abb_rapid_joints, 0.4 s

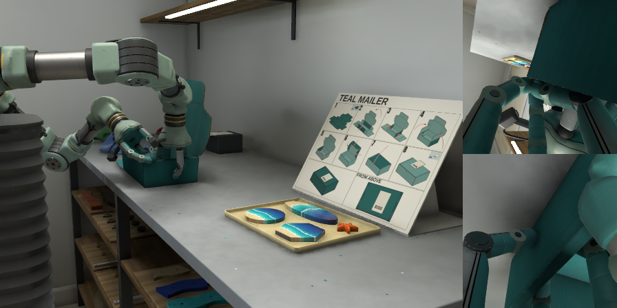R joints 95 26 -110 86 -102 78 125, 552 -112 30, 1 13 -99, 1 99 13, 5, tips 0 -12 141, 7 7 139, -7 7 139. L joints 38 10 -43 113 -158 86 109, 480 -121 83, 32 -78 -54, 47 62 -63, 1, tips 0 -3 140, 5 -10 147, -7 -9 146. Torso joints 362. Base. Camera 83 -1383 330, 45 88 -18, 89 -46 0
T_ROB_R: MoveAbsJ [95.2,26.0,-110.4,85.6,-101.8,77.6,125.1], vmax, fine, tool0;
T_ROB_R: g_MoveTo 5.4;
T_ROB_R: Set_thumb [0.0,-12.2,141.4];
T_ROB_R: Set_index [6.6,7.4,139.1];
T_ROB_R: Set_middle [-6.9,7.3,139.3];
T_ROB_L: MoveAbsJ [38.0,9.8,-43.4,113.4,-158.4,85.7,109.2], vmax, fine, tool0;
T_ROB_L: g_MoveTo 1.1;
T_ROB_L: Set_thumb [0.0,-3.1,140.4];
T_ROB_L: Set_index [4.9,-9.9,147.5];
T_ROB_L: Set_middle [-6.8,-9.3,146.5];
Set_torso [361.7];
Set_base [0.0,0.0,0.0];

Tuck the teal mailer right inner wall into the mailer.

T_ROB_R: MoveAbsJ [94.7,25.9,-110.3,85.2,-101.6,77.2,124.8], vmax, fine, tool0;
T_ROB_R: g_MoveTo 0.0;
T_ROB_R: Set_thumb [0.0,2.3,133.3];
T_ROB_R: Set_index [-5.4,-2.6,130.2];
T_ROB_R: Set_middle [5.1,-2.7,130.3];
T_ROB_L: MoveAbsJ [36.6,9.6,-44.0,112.1,-158.2,85.2,108.8], vmax, fine, tool0;
T_ROB_L: g_MoveTo 0.0;
T_ROB_L: Set_thumb [0.0,-4.5,138.1];
T_ROB_L: Set_index [-10.2,3.1,135.9];
T_ROB_L: Set_middle [7.1,2.1,136.4];
Set_base [0.0,0.1,0.0];
